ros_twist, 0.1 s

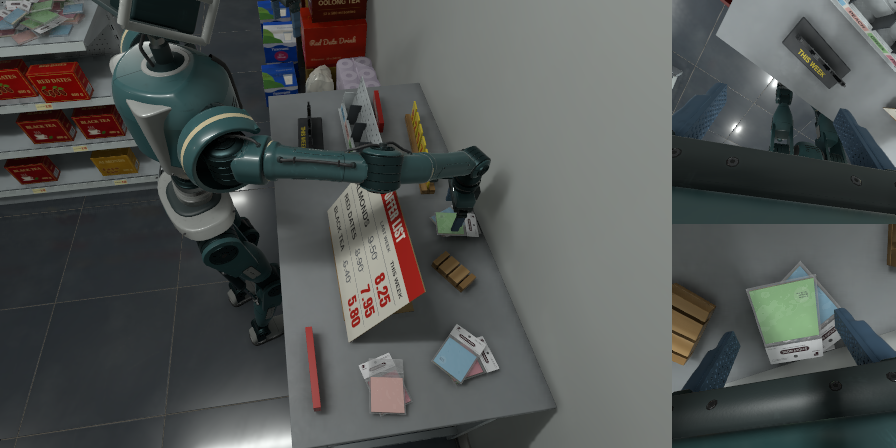R 571 -443 86, 0 1 -100, 55 83 1, 98. L 420 218 379, 0 0 -100, 1 -100 0, 110. Base. Camera -68 -825 993, 30 48 -82, 84 -54 0

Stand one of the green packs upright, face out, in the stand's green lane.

right_twist: {linear: {x: 0.001, y: 0.000, z: -0.015}, angular: {x: 0.00, y: 0.00, z: 0.00}}
right_gripper: {position: 0.098}
left_twist: {linear: {x: 0.000, y: 0.000, z: 0.000}, angular: {x: 0.00, y: 0.00, z: 0.00}}
left_gripper: {position: 0.110}
cmd_vel: {linear: {x: 0.000, y: 0.000}, angular: {z: 0.00}}
